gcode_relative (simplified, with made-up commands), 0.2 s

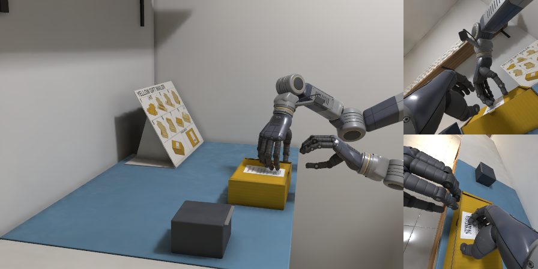R 596 -131 912, -9 -3 -100, 60 80 -8, 51, tips 15 14 124, 21 80 126, 4 81 127, -12 80 122, -28 84 110. L 534 -73 944, 89 -25 -38, -37 12 -92, 31, tips 15 -24 125, 21 -70 126, 4 -70 126, -12 -70 122, -28 -73 110. Base. Camera 858 1074 1253, -2 -98 -21, -100 2 1

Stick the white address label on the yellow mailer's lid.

T1 G91 G1 X-10.8 Y-17.0 Z28.9 A0.0 B0.0 C0.0 S72.2
T1 M100 (thumb) 0.0 -1.9 0.0
T1 M100 (index) 0.0 1.9 0.0
T1 M100 (middle) 0.0 3.1 -1.2
T1 M100 (ring) 0.0 1.8 0.0
T2 G91 G1 X13.9 Y37.7 Z14.9 A0.2 B1.3 C-2.2 S66.3
T2 M100 (thumb) -0.1 11.3 0.1
T2 M100 (index) 0.0 -10.8 0.1
T2 M100 (middle) 0.0 -10.9 -0.1
T2 M100 (ring) 0.0 -7.9 0.0
T2 M100 (little) 0.0 -10.1 -0.8
